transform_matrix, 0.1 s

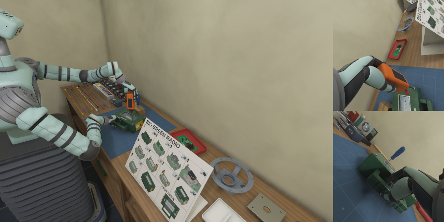R 445 23 45, 40 13 -91, 86 30 42, 14, tips 14 25 104, 18 52 105, 4 53 106. L 524 -74 270, -5 -1 -100, -85 53 4, 37, tips 5 -16 106, 23 -66 109, 0 -66 112. Base. Camera 198 -950 738, 48 71 -51, 84 -54 4
right matrix: -0.331 0.855 0.399 0.445 0.944 0.303 0.134 0.023 -0.006 0.421 -0.907 0.045; gripper: 0.014; thumb: 0.014 0.025 0.104; index: 0.018 0.052 0.105; middle: 0.004 0.053 0.106
left matrix: -0.532 -0.845 -0.050 0.524 -0.846 0.533 -0.014 -0.074 0.039 0.035 -0.999 0.270; gripper: 0.037; thumb: 0.005 -0.016 0.106; index: 0.023 -0.066 0.109; middle: 0.000 -0.066 0.112
base: 0.000 0.000 0.000

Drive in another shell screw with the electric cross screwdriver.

right matrix: -0.331 0.854 0.401 0.445 0.944 0.303 0.134 0.023 -0.007 0.423 -0.906 0.045; gripper: 0.000; thumb: 0.015 0.036 0.101; index: 0.017 0.042 0.101; middle: 0.004 0.048 0.103
left matrix: -0.532 -0.845 -0.052 0.524 -0.846 0.533 -0.013 -0.073 0.039 0.038 -0.999 0.269; gripper: 0.023; thumb: 0.010 -0.052 0.097; index: 0.021 -0.053 0.107; middle: 0.001 -0.052 0.110
